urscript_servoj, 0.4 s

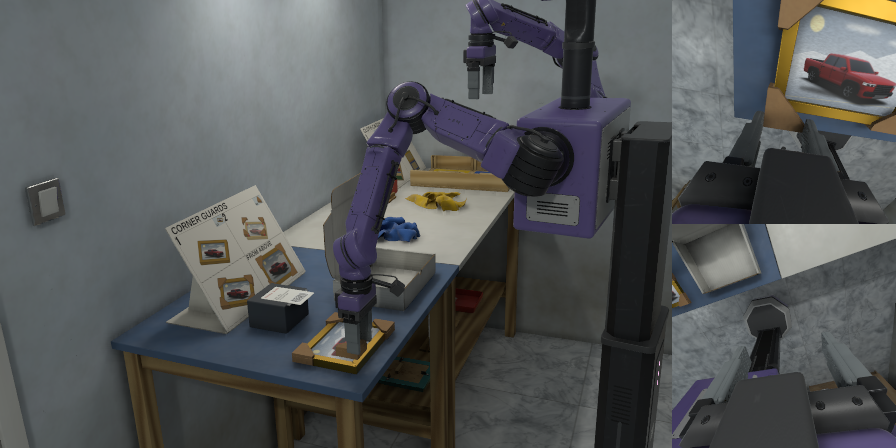R joints 152 58 71 112 8 -142 111, 354 -234 517, 0 0 -100, 0 -100 0, 94. L joints 115 -9 -37 115 -110 43 86, 373 425 70, 0 0 -100, 11 -99 0, 51. Torso joints 827. Base. Camera -304 1522 757, 52 -80 -31, -84 -53 -5
servoj([2.6458, 1.0097, 1.2389, 1.9485, 0.1334, -2.4701, 1.9363]) # right
rq_move(0) # right
servoj([2.0050, -0.1571, -0.6452, 2.0025, -1.9197, 0.7503, 1.5058]) # left
rq_move(117) # left
set_torso([0.827])
set_base([0.000, 0.000, 0.0000])

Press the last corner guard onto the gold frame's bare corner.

servoj([2.6466, 1.0110, 1.2385, 1.9493, 0.1338, -2.4708, 1.9366]) # right
servoj([1.9238, -0.1207, -0.6134, 1.9413, -1.8441, 0.7082, 1.4799]) # left
rq_move(125) # left
set_base([0.000, 0.000, 0.0001])
